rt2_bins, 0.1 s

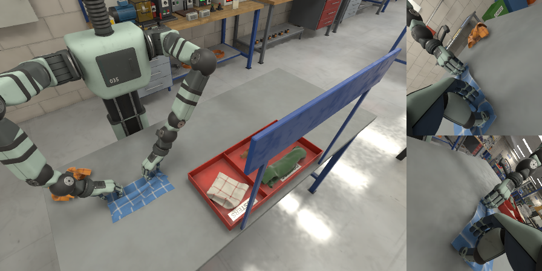R 383 -235 24, 0 -1 -100, 7 100 -1, 35, tips 13 16 104, 18 63 105, 3 63 105, -11 63 102. L 377 -53 24, 0 -1 -100, -8 100 -1, 34, tips 13 -16 105, 18 -63 105, 3 -63 105, -11 -63 103. Base. Camera 922 -155 770, -58 39 -72, 57 82 -1

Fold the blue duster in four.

0 128 128 130 128 128 129 146 128 128 128 128 128 128 128 128 128 128 128 128 128 128 130 128 128 128 146 128 128 128 128 128 128 128 128 128 128 128 128 128 128 128
